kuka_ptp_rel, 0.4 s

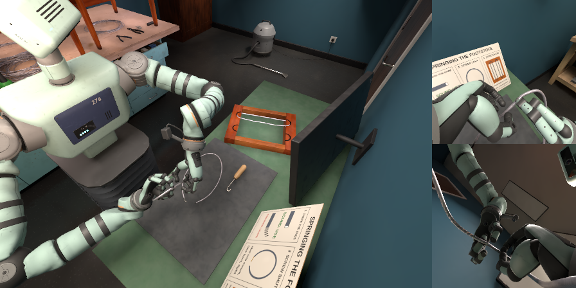R joints 52 42 -73 111 -74 -80 123, 482 -29 339, 93 26 27, -34 30 89, 0, tips 13 35 91, 16 45 91, 5 38 53. L joints 72 40 -42 104 -132 92 -132, 478 -7 318, -37 -53 -76, -93 20 31, 7, tips 15 -25 91, 15 -53 92, 5 -36 62. Torso joints 262. Base. Camera 725 -188 834, -37 54 -76, 82 57 1

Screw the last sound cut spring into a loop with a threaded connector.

L: PTP_REL {A1 -0.04, A2 -0.03, A3 -0.05, A4 0.05, A5 -0.06, A6 -0.04, A7 0.08}
L: GRIP(1.1)
L: SET_thumb({thumb_x 0.2, thumb_y -4.6, thumb_z 0.1})
L: SET_index({index_x 1.0, index_y 4.7, index_z 0.1})
